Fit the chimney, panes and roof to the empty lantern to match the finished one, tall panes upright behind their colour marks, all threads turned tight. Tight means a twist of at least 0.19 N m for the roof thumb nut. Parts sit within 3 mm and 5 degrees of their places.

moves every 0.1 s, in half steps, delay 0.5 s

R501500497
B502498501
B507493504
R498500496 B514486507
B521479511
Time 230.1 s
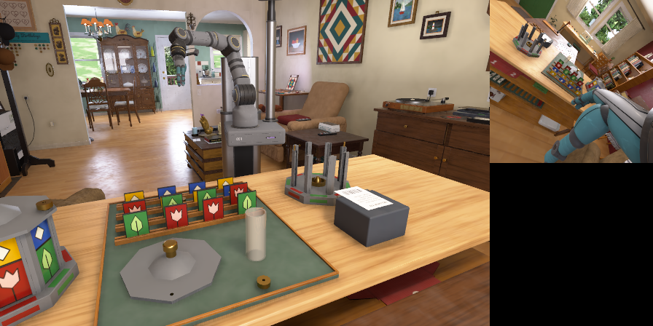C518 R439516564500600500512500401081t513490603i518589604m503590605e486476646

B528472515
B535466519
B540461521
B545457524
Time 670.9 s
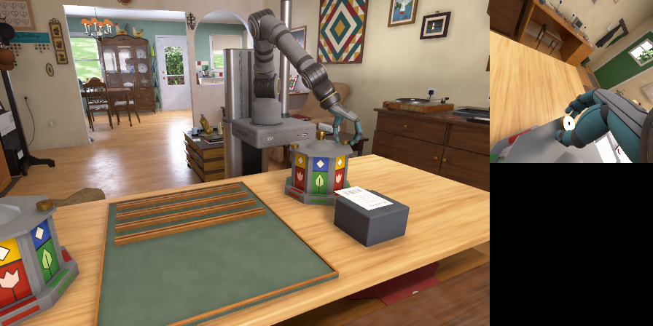C518 R581556466499600501594501465031t513517604i520561605m506561605e519467528

R496502502501418502500t500504500i500499500m500498500
R498500501501452502500t500507498i500499499m500498498
Rt500513495i499498498m499498497
R501500502t500515495i499495498m499495497
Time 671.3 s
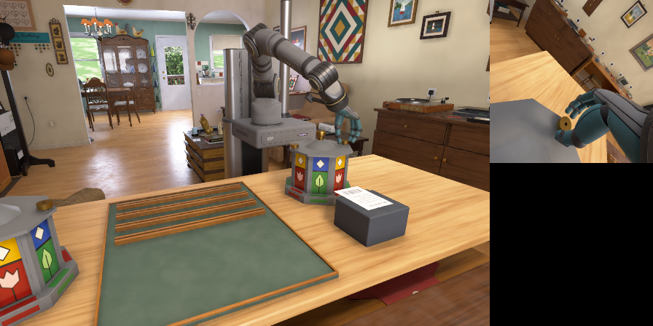C518 R581555466500600499590500543031t513517604i520561605m506561605e517482513

Rt500514496i499494499m500494499
hold
hold
Rm500495498
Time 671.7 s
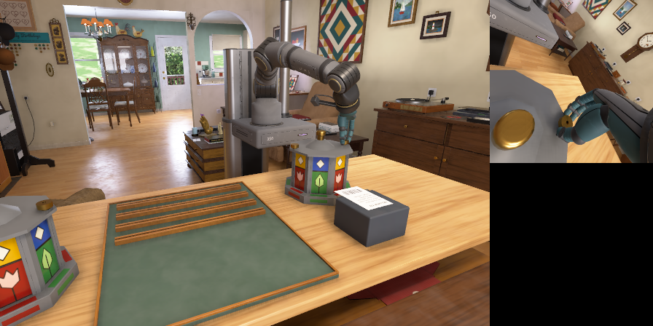C518 R580556466500600500556500583021t514522605i520556605m506555605e526492506

hold
R504498503500514500500t499514496
R504498503500538500500
R504498503500572500500
R504498503500608500500
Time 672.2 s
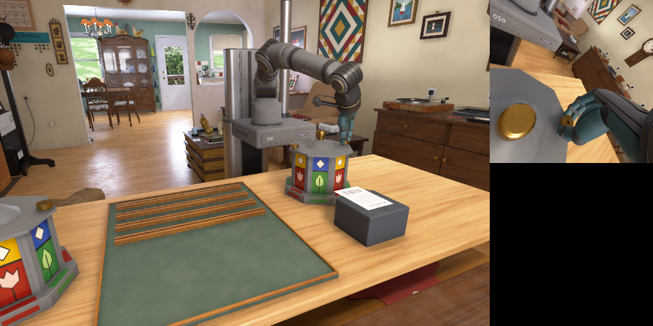C518 R580556466500600500553500585017t514524604i519553605m506554605e527493506

R505498502500634500500
R505498502502648499500
R504500500502654499500
R503500501502658499500i500498499
R502500499500656500500t501516495
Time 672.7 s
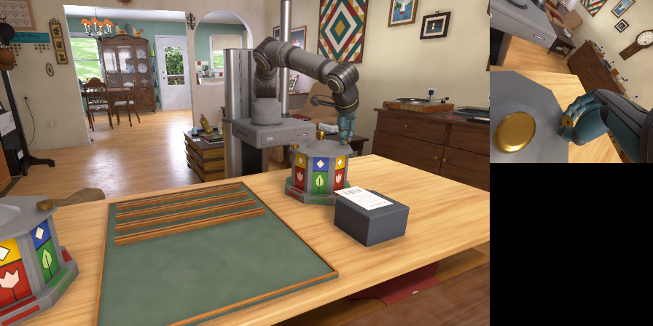C518 R580556466500600500565500576017t514524604i519553605m506554604e524490507

R500502500500652500500
R497502499499638498500
R497500499497614499500
R497498499496590497500t503515496
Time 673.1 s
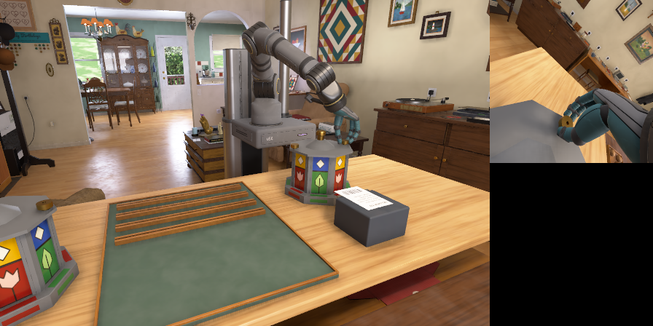C518 R581556466500600500599500517017t513523604i519552604m506553604e516477518

R499498498496574497500m499494498e580484556
R499498498498566496500t504513496
R499498498499566498500
R499498498499570498500e585504548
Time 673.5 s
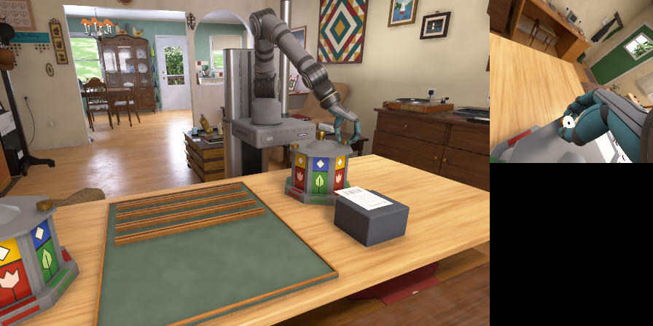C518 R581556466499600501581502442017t512524604i520552604m506554604e524464532

R499498498499574498500t502513496i499495499m500492498
R499498498497576499500
R497498499497584499500
R496498497497606499500e595536537
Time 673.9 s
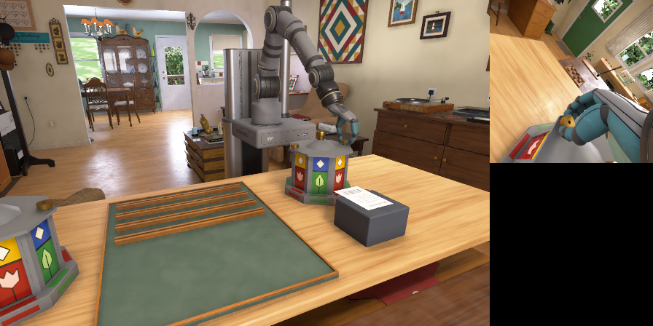C518 R581556466499600501549501413016t512525604i520553604m505555604e537460541

R496498497497628499500
R497498499497646499500
R496498500496654500500
R496498502498656501500
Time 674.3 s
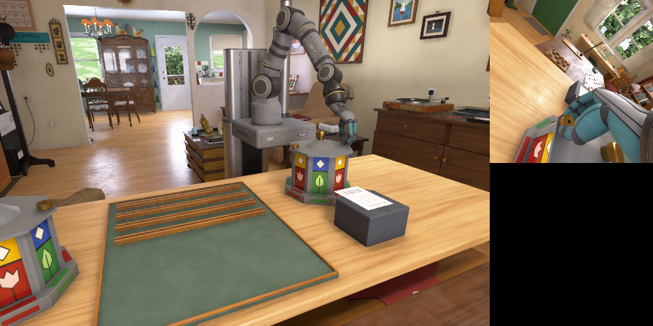C518 R581556466500600501516501401016t513526603i520554605m505555605e549461548

R497500504498656501500
R497500504500654500500
R497500504500654500500
R498500505502654499500
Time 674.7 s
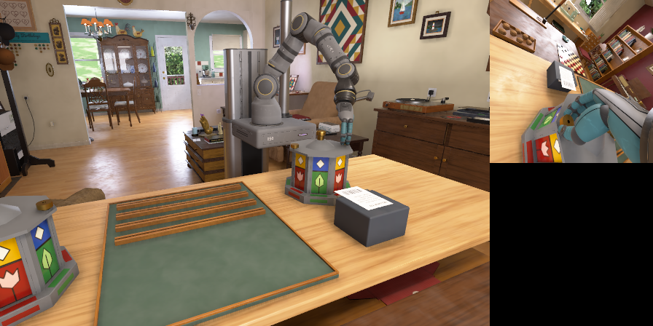C518 R581556466500600501458501409016t514525604i520554605m505554605e564468552

R498500505502646499500t500509498i499496499m500495498
R498500505502626499500t500502500i500499500m500499500
R498498505503596501500t500499500i500501500m500501500
R500498504503560501500t499499500i500502500m500502500
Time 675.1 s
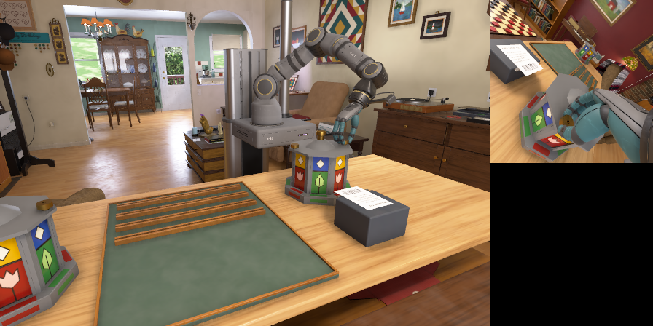C518 R580556466500600499405500470016t515525604i520554605m505554605e576482545

Rt500499500i500502500m500503500
R498498501502512499500t500499500i500502500m500503500
R498500501501498497500t500497499i500504500m500504500
R497500499499474498500i500503500
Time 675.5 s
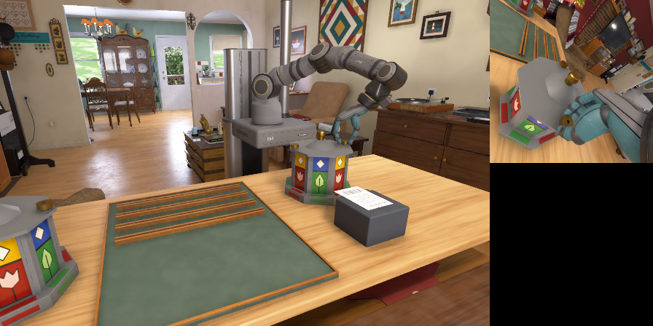C518 R580556466500600498411500546017t515524604i520554605m505554605e576496528

R497500499499446498500
R499498498500408500500t499499500m500501500
R499498498500380500500t499499501i500501500m500501500
R499496498501360502500t498499501
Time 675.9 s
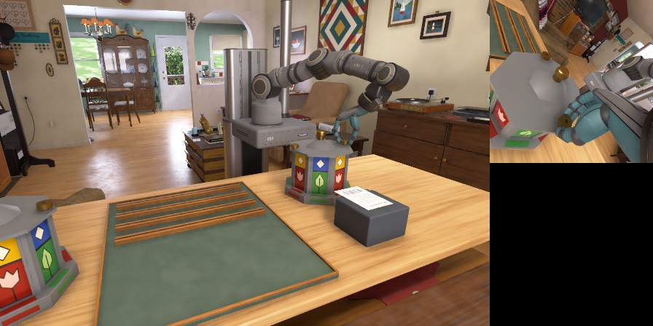C518 R581556466499600500426499567023t515521604i520556605m505557605e573500523

R498496501501352502500i500501500
R498498501499348503500i500501500
R498498501498346501500
R500500500500346500500
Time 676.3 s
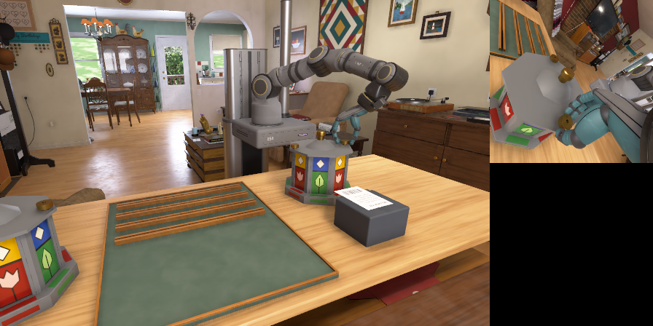C518 R580556466500600499413501550028t515519603i520559605m505560605e575496527

R501500502500346500500
R501500502500348500500
R504500503500354500500
R504500503500372500500
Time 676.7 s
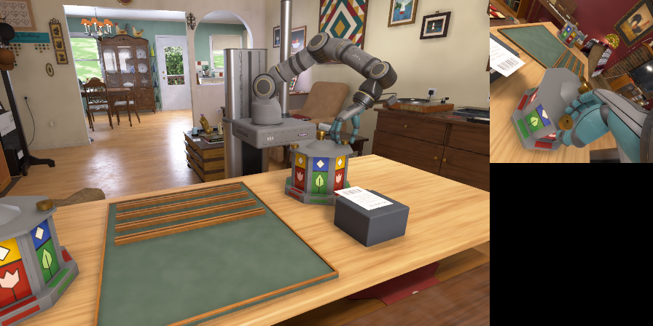C518 R580556466500600500402500478030t513518604i520560605m505560605e577483543

R503500501499390498500
R502500499499406498500
R501498497499418498500
R499496498497426499500e414488459
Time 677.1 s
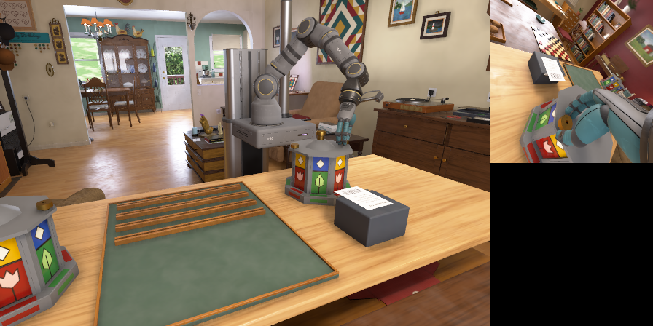C518 R580556466500600500448500414030t513518604i520561605m505560605e566469552

R499496498497434499500
R499496498497438499500
R500496496499438498500e421506455
R501498497500426500500
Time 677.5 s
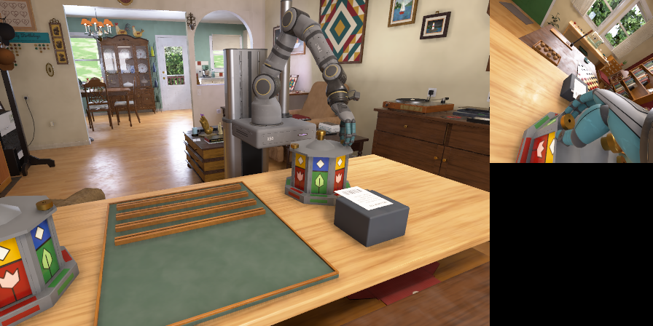C518 R581556466500600501510501400030t513518604i520561605m505560605e551461549

R503496496502408499500
R504496498501388497500
R501494497500370496500t499499500
R501494497500358496500m500501501
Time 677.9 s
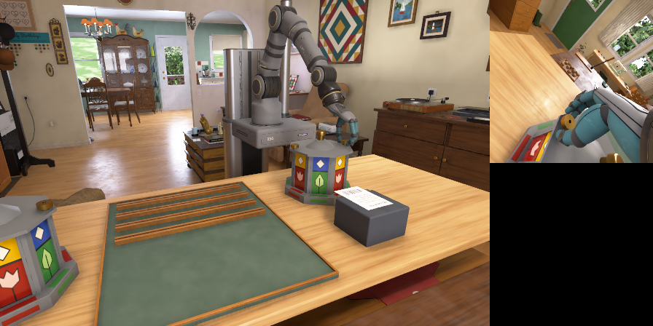C518 R581556467500600500545500411030t513518604i520561605m505560605e538460543

R498494496500352496500
R496498497501350497500
R495500498501348497500
R496502500502356499500t500504500i500497500m500496500
